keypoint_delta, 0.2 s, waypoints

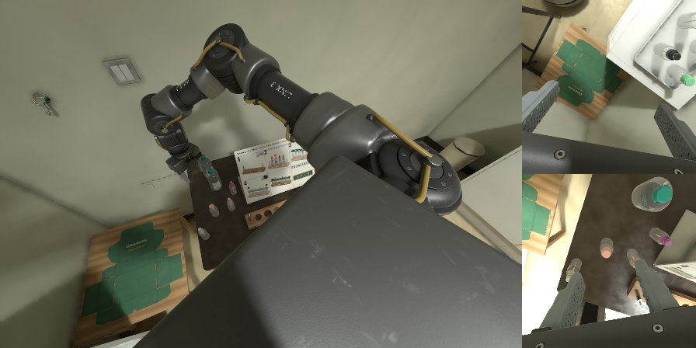R -269 564 403, 1 100 0, 55 0 83, 58. L -611 294 -152, 0 100 0, -72 0 -70, 110. Base. Head -44 54. Camera 863, 0 81 58, 100 0 0

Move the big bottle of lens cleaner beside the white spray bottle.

R508575579461499581537499424 L500501501 E501500
